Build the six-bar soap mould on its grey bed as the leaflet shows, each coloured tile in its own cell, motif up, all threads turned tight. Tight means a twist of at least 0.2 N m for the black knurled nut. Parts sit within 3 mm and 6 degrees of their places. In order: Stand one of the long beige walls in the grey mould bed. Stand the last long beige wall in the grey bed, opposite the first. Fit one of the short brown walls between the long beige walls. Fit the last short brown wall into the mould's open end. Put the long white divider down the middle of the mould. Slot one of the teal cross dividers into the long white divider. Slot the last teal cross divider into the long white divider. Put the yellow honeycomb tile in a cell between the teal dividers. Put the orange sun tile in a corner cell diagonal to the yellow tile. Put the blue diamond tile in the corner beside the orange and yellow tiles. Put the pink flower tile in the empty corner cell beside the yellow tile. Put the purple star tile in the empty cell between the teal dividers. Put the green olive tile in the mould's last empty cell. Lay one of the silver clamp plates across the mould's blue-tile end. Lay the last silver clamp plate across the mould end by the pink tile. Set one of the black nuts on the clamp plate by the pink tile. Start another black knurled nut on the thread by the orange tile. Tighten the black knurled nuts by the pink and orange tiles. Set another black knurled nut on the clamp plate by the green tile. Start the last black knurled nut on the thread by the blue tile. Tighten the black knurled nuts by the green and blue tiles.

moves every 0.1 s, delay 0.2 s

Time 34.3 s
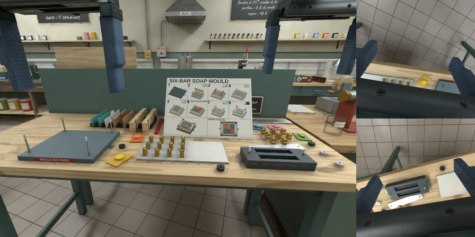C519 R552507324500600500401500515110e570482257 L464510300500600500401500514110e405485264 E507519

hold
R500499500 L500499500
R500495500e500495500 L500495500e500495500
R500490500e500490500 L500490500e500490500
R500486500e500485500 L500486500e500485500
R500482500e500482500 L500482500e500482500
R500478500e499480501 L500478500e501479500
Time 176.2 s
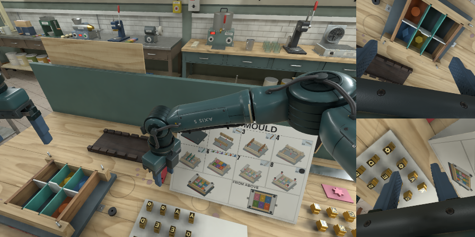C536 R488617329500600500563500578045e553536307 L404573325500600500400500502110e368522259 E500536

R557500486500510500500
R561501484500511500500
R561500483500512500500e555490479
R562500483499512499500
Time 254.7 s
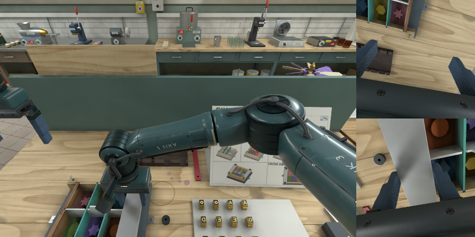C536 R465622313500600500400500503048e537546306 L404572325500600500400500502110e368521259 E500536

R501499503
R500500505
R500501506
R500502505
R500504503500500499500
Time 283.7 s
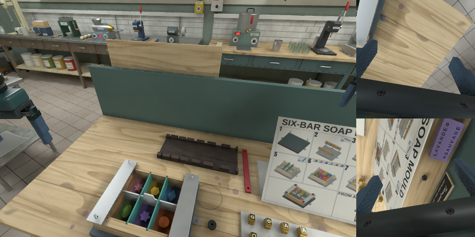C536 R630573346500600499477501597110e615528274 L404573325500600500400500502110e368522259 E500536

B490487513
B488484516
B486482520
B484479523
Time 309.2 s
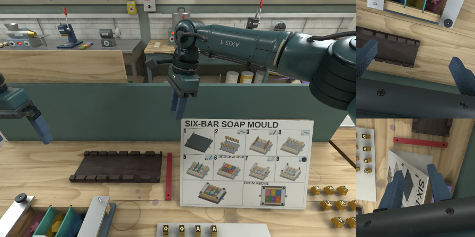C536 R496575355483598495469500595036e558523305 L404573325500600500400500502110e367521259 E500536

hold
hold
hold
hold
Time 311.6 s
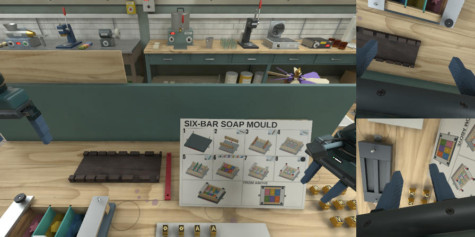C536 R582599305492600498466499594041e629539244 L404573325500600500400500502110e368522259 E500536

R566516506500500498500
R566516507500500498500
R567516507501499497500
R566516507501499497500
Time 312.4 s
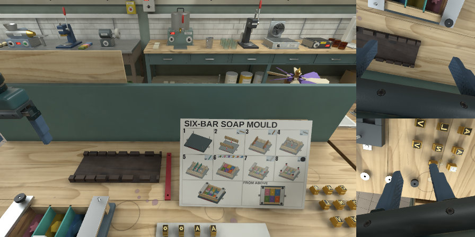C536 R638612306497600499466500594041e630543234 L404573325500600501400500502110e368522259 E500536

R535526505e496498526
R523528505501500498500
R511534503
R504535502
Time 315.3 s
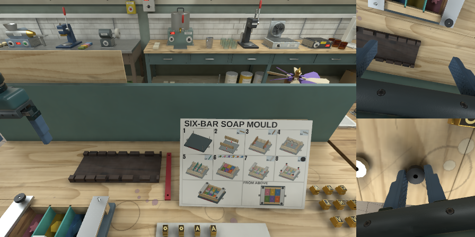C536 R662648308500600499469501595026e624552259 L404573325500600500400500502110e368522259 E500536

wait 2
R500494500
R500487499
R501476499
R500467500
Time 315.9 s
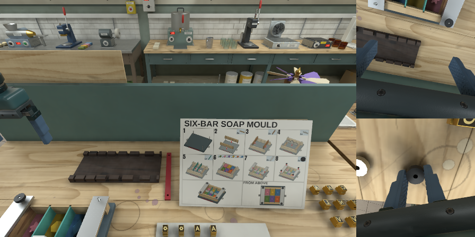C536 R662646308500600499469501595025e624552258 L404573325500600500400500502110e368522259 E500536

R500461500
R501460500
R501461499500500500500
R500464499
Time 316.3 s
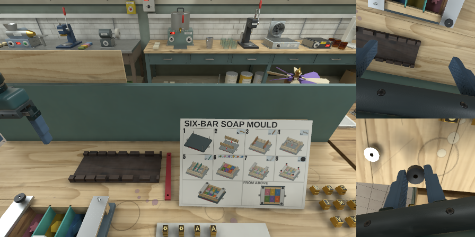C536 R663632308500600500469500595025e627546251 L404573325500600500400500502110e368522259 E500536

R500473499
R500482500
R500492501
hold
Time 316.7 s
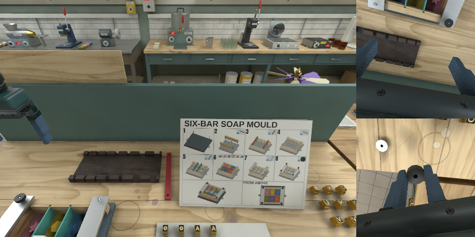C536 R663618308500600500469500595025e629542245 L404573325500600500400500502110e368522259 E500536

R500500500
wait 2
B499502499
B498505498
B496509497
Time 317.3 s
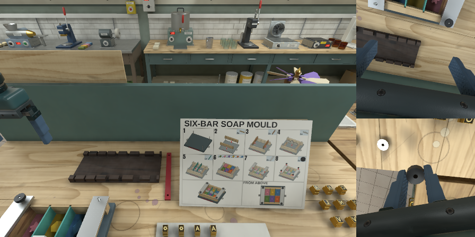C536 R663617308500600500469500595025e629542244 L404573325500600500400500502110e368522259 E500536

B494512496
B492515494
B490519492
B489522491
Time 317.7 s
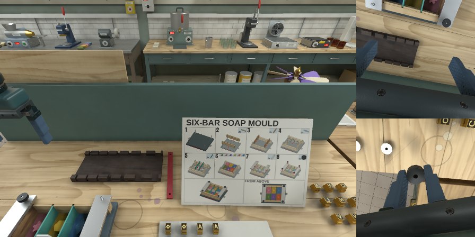C536 R663617308500600500469500595025e629542244 L404573325500600500400500502110e368522259 E500536

B488525490
B487527489
B485530488
B484532487
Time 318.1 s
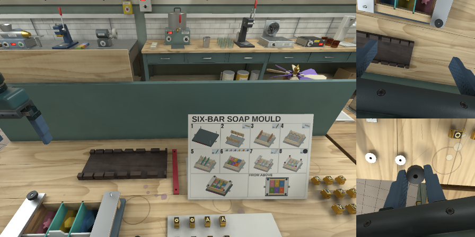C536 R663617308500600500469500595025e629542244 L404573325500600500400500502110e368522259 E500536

B484534486
B483535486
B482537485
R500500500 B481538485
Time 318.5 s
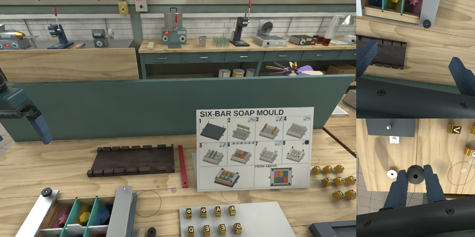C536 R663617308500600500469500595025e629542245 L404573325500600500400500502110e368522259 E500536

B481539484
B481540484
B481540484
B480540484
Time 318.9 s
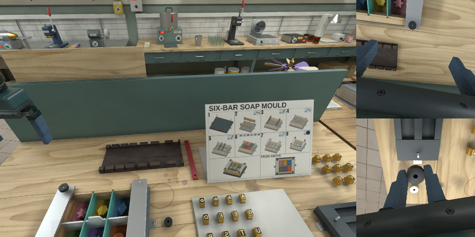C536 R663617308500600500469500595025e629542245 L404573325500600500400500502110e368522259 E500536

B481539484
B481538485
B482537485
B483536486
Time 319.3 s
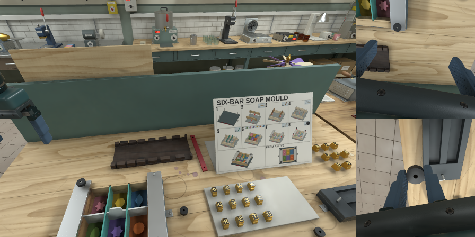C536 R663617308500600500469500595025e629542245 L404573325500600500400500502110e368522259 E500536

B484534486
B484532487
B485530488
B486528489
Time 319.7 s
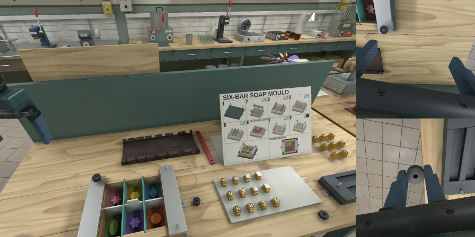C536 R663617308500600500469500595025e629542245 L404573325500600500400500502110e368522259 E500536

B488525490
B489522491
B491518493
B493515494
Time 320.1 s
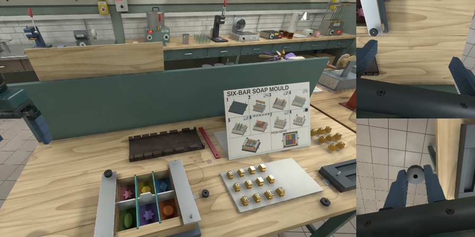C536 R663617308500600500469500595025e629542245 L404573325500600500400500502110e368522259 E500536

B494512495
B495508497
B497505498
hold
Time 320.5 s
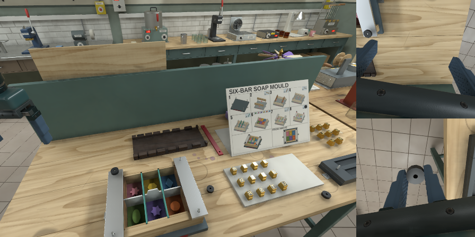C536 R663617308500600500469500595025e629542244 L404573325500600500400500502110e368522259 E500536

hold
hold
hold
hold
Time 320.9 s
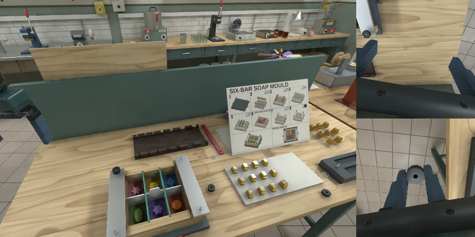C536 R663617308500600500469500595025e629542244 L404573325500600500400500502110e368522259 E500536

R494498500500498500500 L503502501500497500460
R486498500500494500500 L506505503500492500460
R474499500500490500500 L511511506500485500460e503503510
R463500500500486500500 L516517508500479500500e504504513
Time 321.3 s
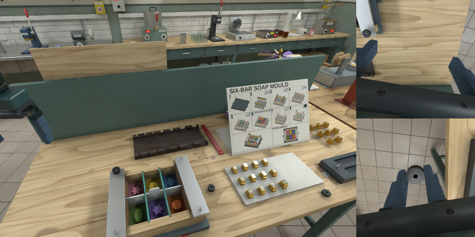C536 R661617308500600500467500594025e629542244 L405573325500600500400500498110e368521259 E500536

R451500499500481500500 L521523511500474500500e508500518
R443500499500478500500 L524527513500469499500e511497521
R439500499499476500500 L526530514500466499460
R438500499499476501500 L526530514501466500460
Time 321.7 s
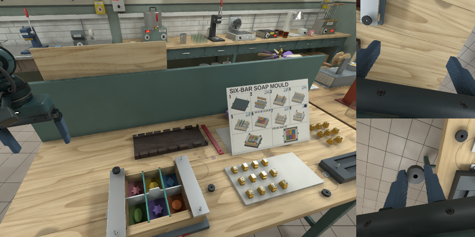C536 R643617308501600500446500584025e630542238 L413581329500600500406500466097e371522265 E500536

R437501500500476501500 L527530514501466500460
R437501500500476501500 L527529513501465499466
R437500500499476501500 L526529513500465499500e520502526
R438500500499476500500 L526529514500465499500e520507526
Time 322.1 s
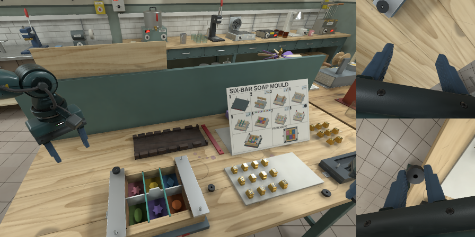C536 R616617309500600500420500560025e630543237 L424594335500600500435500424061e377522276 E500536

R438501499500476500500 L526529514501466500500e519515525
R438501499500476501500e492493533 L526529513501467500500e519515523
R438500499500476501500 L522525511500471499500e519510520
R438499500500475500500 L519520510500475499500
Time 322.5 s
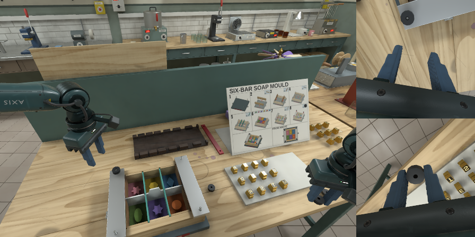C536 R590617309501600499404501528025e628541247 L435607340500600500480500402040e386525287 E500536

R438501500500476500500 L513514507501483500500
R438501500500476501500 L508509504501490500500
R437500499500476501500e467496549 L503504501500495500500
R437500499499476500500e462496549 L501501500500498500500
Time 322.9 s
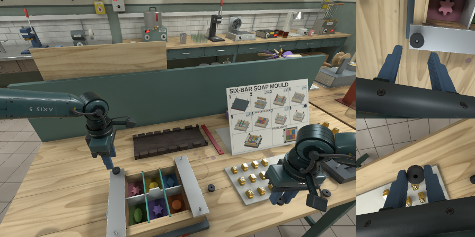C536 R563617310501600500400501491025e621539265 L443615344500600500512500401040e394529294 E500536

R438500500500476500500e457498546
R439500500500476501500e454500541
R443502500500478501500e454502535
R448505500500480501500e455504529
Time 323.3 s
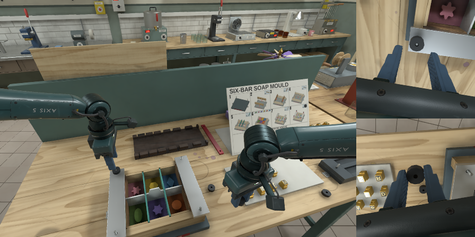C536 R536617310501600499410500456025e605538286 L443616344500600500516500401040e395529295 E500536

R459507500500485501500
R471507500500489501500
R485507500500494500500
R494507500500497500500
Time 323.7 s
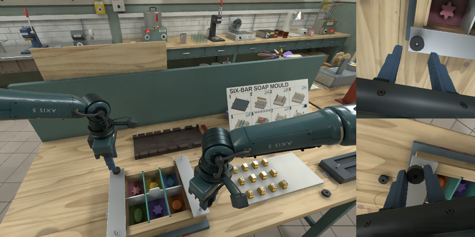C536 R516620310500600499425499434025e587539299 L443616344500600500516500401040e395529295 E500536

hold
hold
R500500500
hold
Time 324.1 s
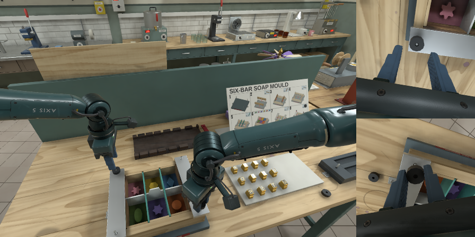C536 R513622310500600499428499431025e583541302 L443616344500600500516500401040e395529295 E500536

hold
hold
L500501500
L500502501
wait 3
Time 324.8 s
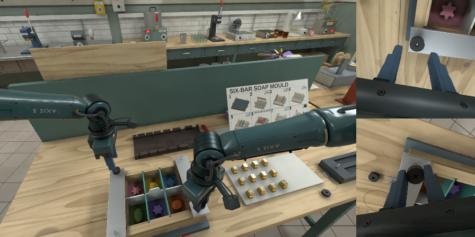C536 R513622310500600499428499431025e583541302 L443616344500600500516500401040e395530295 E500536

R500501500 L500504499
R500502500 L500509499
R500504500501500500500 L501515498499500499500
R500506500 L501519498
R500507500 L500519499
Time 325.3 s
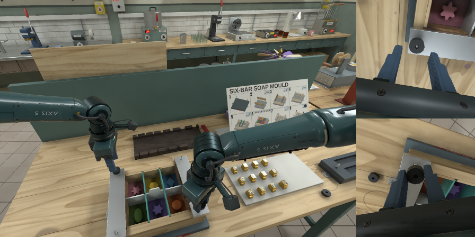C536 R513622310500600499428499431025e583542302 L443619344500600500516500401040e395531296 E500536

R500506500 L500516500
R500506500 L500511500
R500507500 L500507500
R500506500 L500503500
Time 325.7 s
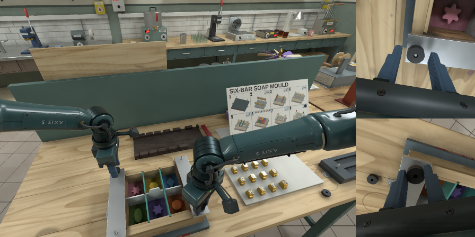C536 R513625310500600500428500431025e582543302 L444626343501600499516499401040e396535297 E500536

R500504500
R500502500
hold
hold
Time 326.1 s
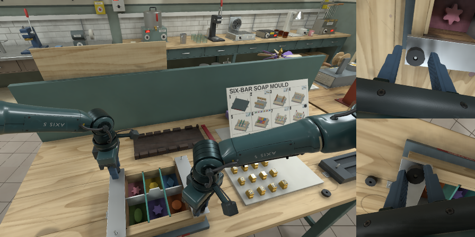C536 R513627310500600500428500431025e582544302 L444627343501600499516499401040e396536297 E500536

R500502500500523500500 L500500500500477500495
R500502500500546501500 L500500500500454500500
R500502500500555501500 L500500500500444500500
R500502500500556500500 L500500501500444500500e499503500
R500502500500556500500 L500500501499444500500
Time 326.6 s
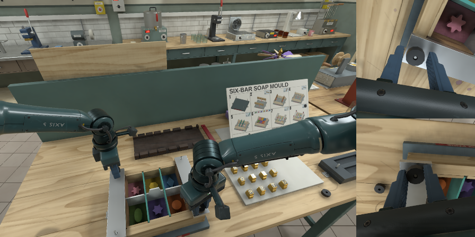C536 R513627310500600500410500457025e582546302 L443627343501600500547499412035e396535297 E500536

R500502500500556500500 L500501500499443500500
R500502500500556500500e502505499 L500500500500444500500
R500502500500556500500 L500500500500444500500
R500502500500556500500 L500500500500444500500
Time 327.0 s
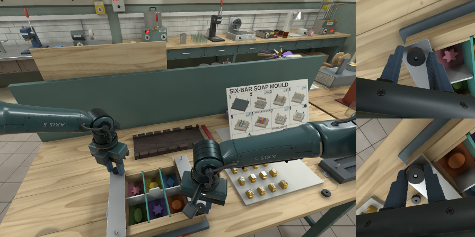C536 R513627310500600500407500537025e583549301 L444627343501600499597499476035e396536297 E500536

R500502500500557501500 L500500500500451500465
R500502500500557501500 L500500500500489500500
R500502500500556500500 L500501500500530500500
R500502500500556500500 L499502500500550500500
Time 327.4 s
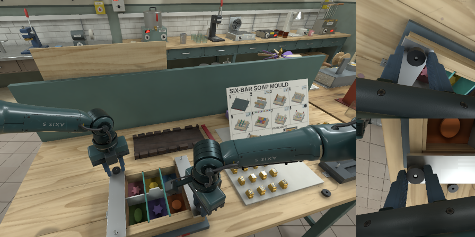C536 R513627310500600500464500593025e584551300 L444627343501600500586499552031e396535297 E500536

R500502500500556500500e501507498 L499502500500554500500
R500502500500557500500 L499502500500554501500
R500502500500556500500 L499502500500554501500
R500502500500556500500 L500502500500554500500
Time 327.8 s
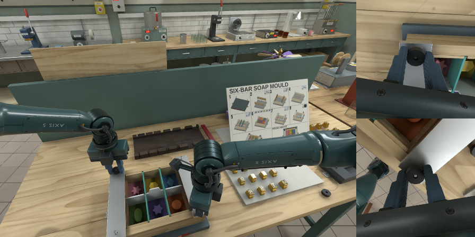C536 R513627310500600500543500590025e585555299 L444627343501600500600499496025e396537297 E500536

R500502500500556500500 L500502500500554500500e500502500
R500502500500556500500 L500502500500554500500
R500502500500557500500 L500502500500555500500
R500502501500556500500e500507498 L500502500500554500500
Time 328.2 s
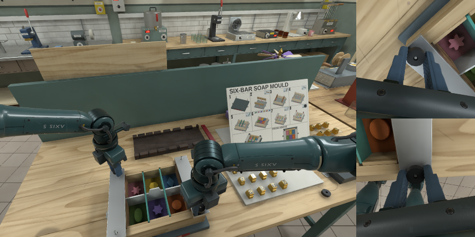C536 R513627310500600500596500530025e586559298 L444627343500600499567499426025e395538297 E500536

R500502501500556500500 L500502500500554500500
R500502501500556500500 L500502500500554500500
R500502500500556500500 L500502500500554500500e500500500
R500502500500556500500 L500502499500554499500
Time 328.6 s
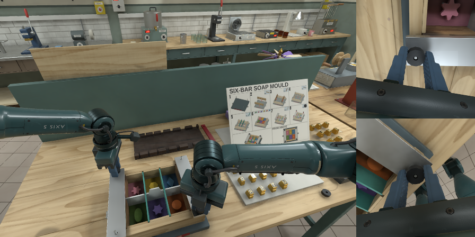C536 R513627310500600500587500450025e586562297 L444627344500600499493499400025e395539297 E500536

R501502500500553500500 L500502499500554499500
R501502500500534500500 L500502499500554500500
R501502500500513500500 L500502499500554500500
L500502499500554500500e500500500
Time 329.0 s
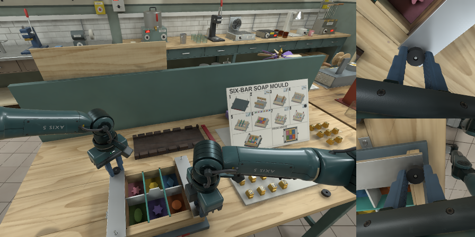C536 R513627310500600500524500403025e586567295 L444627343501600500424500435025e394540296 E500536

L500502499500554500500
L500502499500554500500
L499502499500550500500
L499502499500532500500
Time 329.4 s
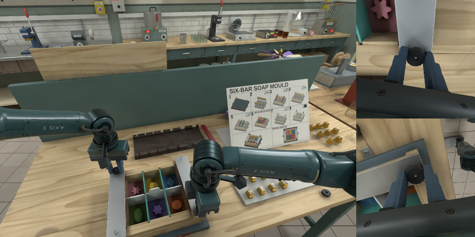C536 R513628310500600500513500401025e586568295 L444627344501600500400501509025e394540296 E500536

hold
hold
hold
R501501500500477500511 L499501499499477501511
